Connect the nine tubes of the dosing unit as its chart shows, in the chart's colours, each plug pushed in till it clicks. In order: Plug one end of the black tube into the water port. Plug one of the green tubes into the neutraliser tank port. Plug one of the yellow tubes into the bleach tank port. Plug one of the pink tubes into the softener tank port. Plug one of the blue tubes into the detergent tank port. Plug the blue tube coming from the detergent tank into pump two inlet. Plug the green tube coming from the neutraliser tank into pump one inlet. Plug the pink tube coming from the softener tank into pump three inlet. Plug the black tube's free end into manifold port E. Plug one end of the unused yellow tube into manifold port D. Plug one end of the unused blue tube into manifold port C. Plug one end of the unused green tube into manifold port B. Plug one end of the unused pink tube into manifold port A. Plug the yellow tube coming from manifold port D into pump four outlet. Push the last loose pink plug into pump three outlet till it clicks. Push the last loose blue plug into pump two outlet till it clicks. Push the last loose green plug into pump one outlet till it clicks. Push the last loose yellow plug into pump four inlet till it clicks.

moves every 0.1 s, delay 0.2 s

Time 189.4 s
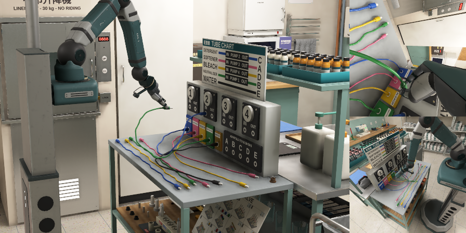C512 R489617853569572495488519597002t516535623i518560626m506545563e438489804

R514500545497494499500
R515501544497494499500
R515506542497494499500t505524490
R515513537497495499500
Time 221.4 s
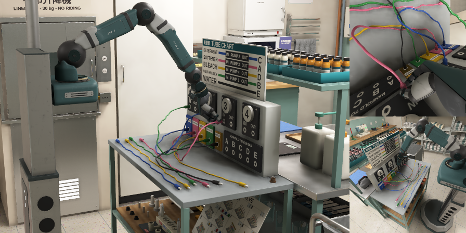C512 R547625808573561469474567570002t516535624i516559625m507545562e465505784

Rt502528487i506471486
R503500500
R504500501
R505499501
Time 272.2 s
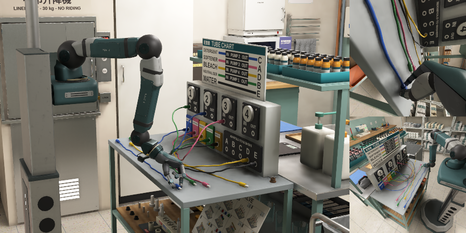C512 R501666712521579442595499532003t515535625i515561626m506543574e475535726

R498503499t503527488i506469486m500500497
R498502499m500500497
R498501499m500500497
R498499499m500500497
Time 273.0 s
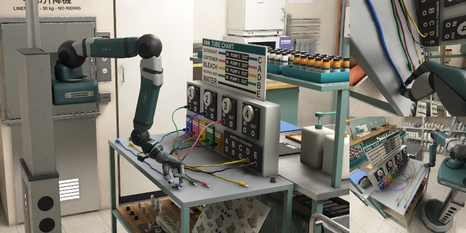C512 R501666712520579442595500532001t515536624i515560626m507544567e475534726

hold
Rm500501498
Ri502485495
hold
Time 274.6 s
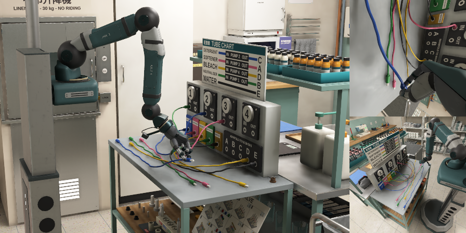C512 R514642730542562433557540572003t515534624i516559626m507545563e472508745

R526490532482469509500t504527489i505472487
R526490532482469508500t504528488i506471486
R527492532483469508500t503528488
R528496533484470507500t502528488
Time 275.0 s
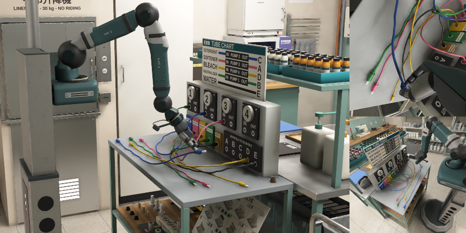C512 R524639742561552440521562576002t517535624i516559626m507545562e471504754

R530503532487474505500
R529512530491481504500
R528521527496488503500
R527526524499494501500
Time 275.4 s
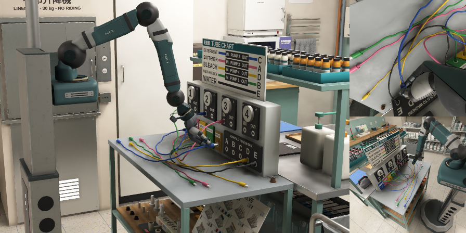C512 R537638756577547458487577562002t517535624i516559626m507545562e472508761

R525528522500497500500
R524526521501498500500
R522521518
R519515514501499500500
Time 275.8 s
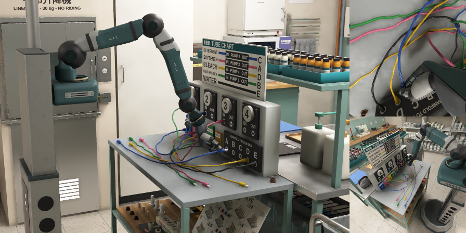C512 R548649765580548464480578559002t517535624i516559626m507545562e477522766

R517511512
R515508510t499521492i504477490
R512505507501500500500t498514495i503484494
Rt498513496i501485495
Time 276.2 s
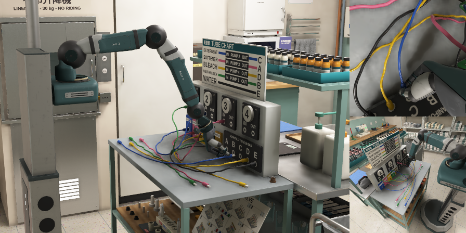C512 R556655771580548465479578560002t517535624i516559626m507545562e478530768

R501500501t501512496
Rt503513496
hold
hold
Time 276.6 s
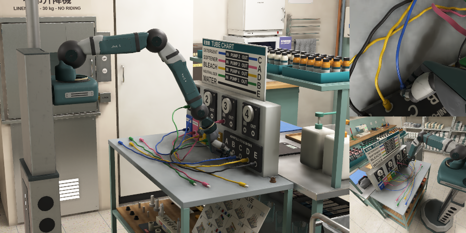C512 R558656772580548465480577560002t514535624i516559626m507545562e479532769

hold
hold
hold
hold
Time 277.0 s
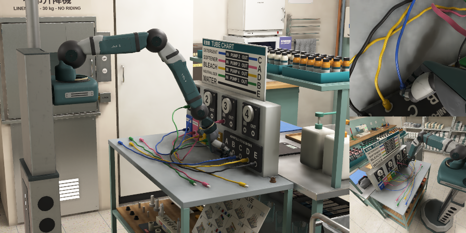C512 R558656772580548465480577560002t515535624i516559626m507545562e479532769

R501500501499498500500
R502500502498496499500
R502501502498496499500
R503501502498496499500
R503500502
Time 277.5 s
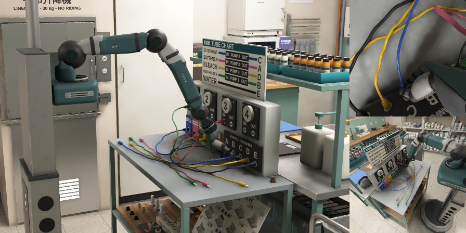C512 R559656773582547467478579558002t515535624i516559626m507545562e479532769

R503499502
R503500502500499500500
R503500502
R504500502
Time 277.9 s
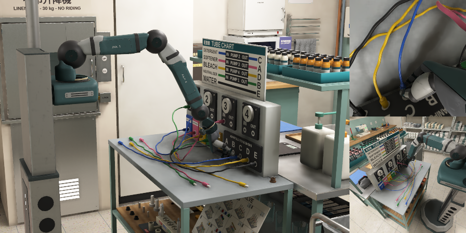C512 R560656774583546469477580556002t515535624i516559626m507545562e479533769

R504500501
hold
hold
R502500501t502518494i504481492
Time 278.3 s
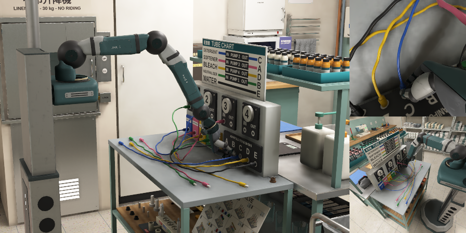C512 R561656774583546469477580556002t515535624i516559626m507545562e479534769

R503500501t502521492i504478490
Rt502524491i504475489
R502500500t502527489i502473487
Rt503530487i502471485
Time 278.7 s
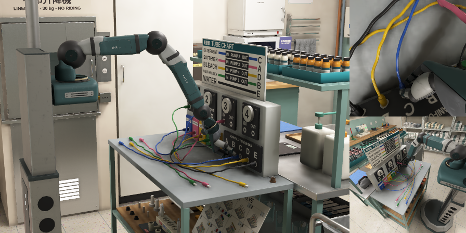C512 R562656775583546469477580556002t516535624i520558626m507545562e479534770

R503500501t503529487
R504500501
R505499501
R507499502
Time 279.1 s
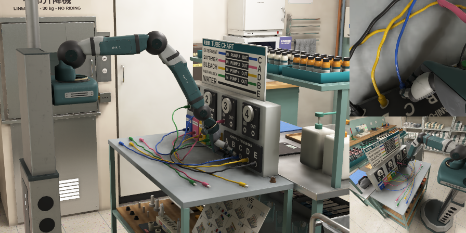C512 R562656775583546469476580556001t516535624i516558626m507545562e479534770

R508499502
R508499502
hold
hold
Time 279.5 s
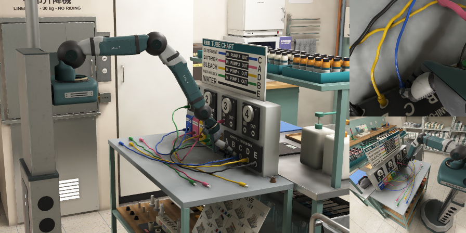C512 R562656775583547469476579556001t518536624i516558626m507545562e479535770

hold
R506499501
R506497501
R507497502
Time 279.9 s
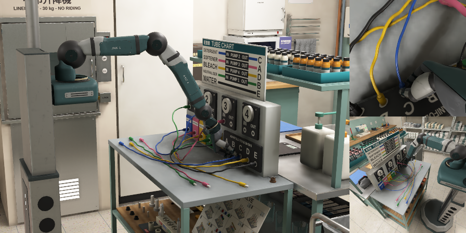C512 R563656775583547469476579556001t517536624i516558626m507545562e479535770

R507497502
R507498502t500528487
hold
R507498501
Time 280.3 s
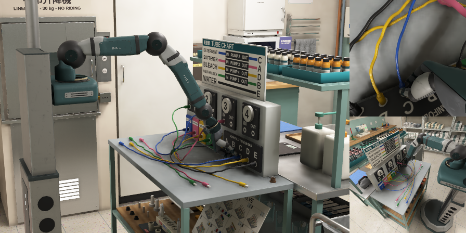C512 R563656776583547469476579556000t518536624i516558626m507545562e479535770

hold
R506498501t499521491i504477490
R503499501t499507498i501492498
R500500500500500500500t500499500i499501500
R497502497t503491502i498506501
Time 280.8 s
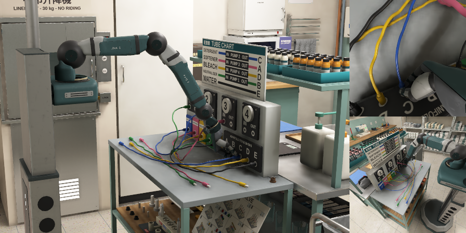C512 R564655776583546469476579556000t515542622i518555625m507545562e479535770

R496502495500500501500t503490501i499508500
R494502494t502490501i499508500m500499505
R492502494499500501500t500492501i500505500
R492501495t499497501i500502500m500499508
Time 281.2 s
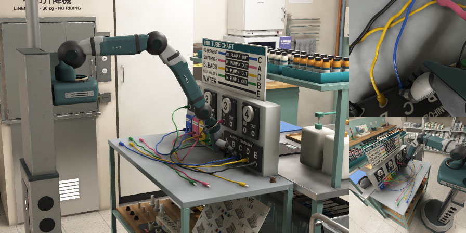C512 R562656774582547469475579556008t517531624i515563625m507544563e479534770

R493501495499499500500t498500500
Rm500501504
R499500499500500500500m500500502
R500500500m499500502
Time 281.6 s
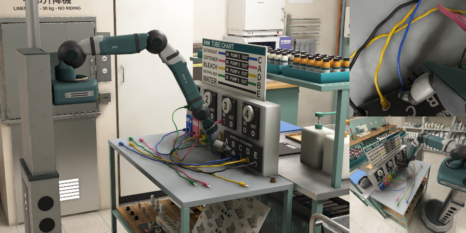C512 R559657773583547469475580554011t515528624i516565625m507543571e479533769

Rm499500502
Rt500504500i500496500m500500502
R500501499
R500502499t500504500i500495500m500500501
Rt500504500i500495500
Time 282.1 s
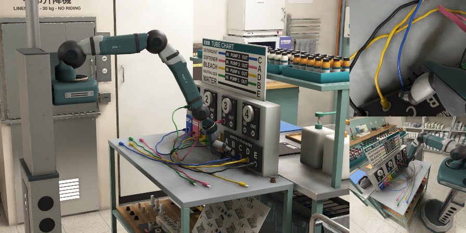C512 R559657773583547469475580555006t515532624i516562625m506543574e479533769

Rt500504500i501495500
Rt500504500i501495500
Rt500504500i501495500
Rt499500500i500498500
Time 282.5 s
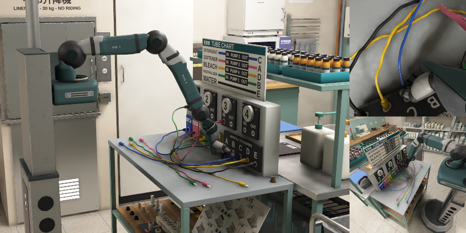C512 R559657773583547469475580555000t515535624i516557626m506543574e479533769

Rt501512496i502487495m500500498
Rt503527488i505473486m500500497
Rt504536482i507465480m500500497
Rm500500497
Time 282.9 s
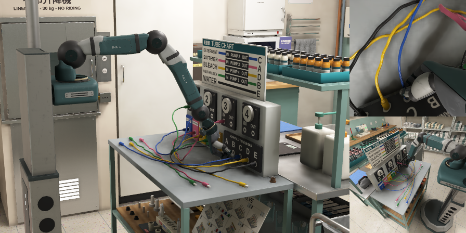C512 R559657773583547469475580555000t516537624i517555625m506543573e479533769

Rm500500497
Rm500500497
Rm500500497
R501500501m500500497
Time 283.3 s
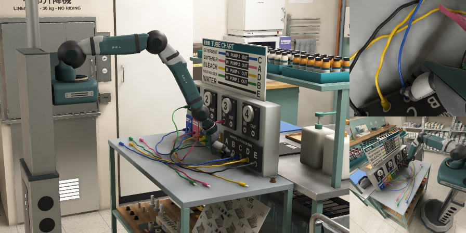C512 R559657773582547469475580555000t516538624i516554625m506544568e479533769

R503499502
R505499503m500500497
R508498503
R511498504
R513497505500499499500m500501498
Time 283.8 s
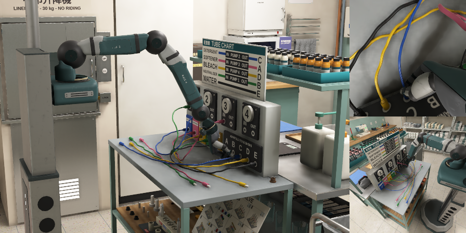C512 R559657773582548469475580555000t516538624i517554626m506544565e479534769

R515496506
R517496508
R517496507500499499500
R518496506
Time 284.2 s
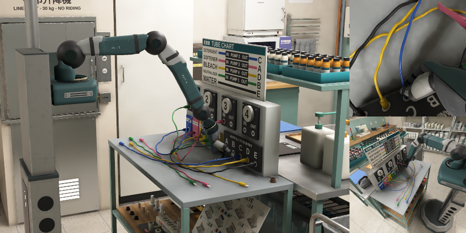C512 R560657773582548469474579555000t517538624i517554626m506545563e479535769

R518496506
hold
R514496506
hold
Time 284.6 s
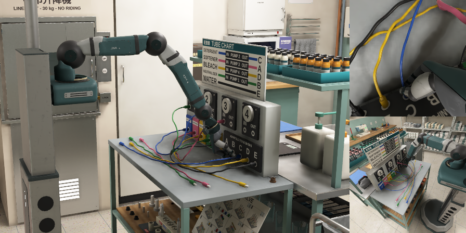C512 R561657774582549469473579554000t518538624i517555626m506545563e479535769

hold
R506499502
R499501500
R498502500500500498500
R499501499
